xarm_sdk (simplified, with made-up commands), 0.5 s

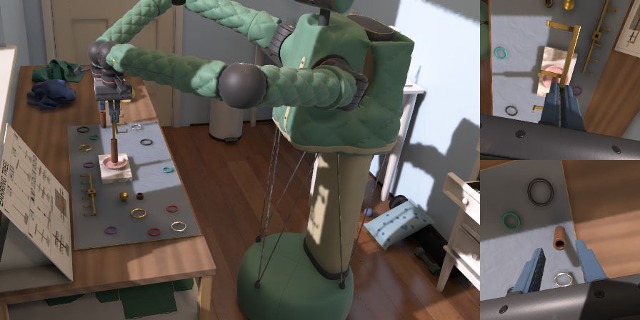R 814 -304 108, 1 0 -100, 0 -100 0, 44. L 802 105 235, 0 -1 -100, 100 -1 0, 5. Base. Camera 933 1677 973, -30 -82 -49, -95 30 8
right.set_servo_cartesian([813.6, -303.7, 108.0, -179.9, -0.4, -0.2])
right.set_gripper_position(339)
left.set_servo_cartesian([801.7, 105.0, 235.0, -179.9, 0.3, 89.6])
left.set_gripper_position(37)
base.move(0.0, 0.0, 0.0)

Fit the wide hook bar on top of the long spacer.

right.set_servo_cartesian([813.0, -303.2, 68.5, -179.9, -0.4, -0.2])
left.set_servo_cartesian([801.4, 105.1, 151.2, -179.9, 0.2, 89.6])
left.set_gripper_position(0)
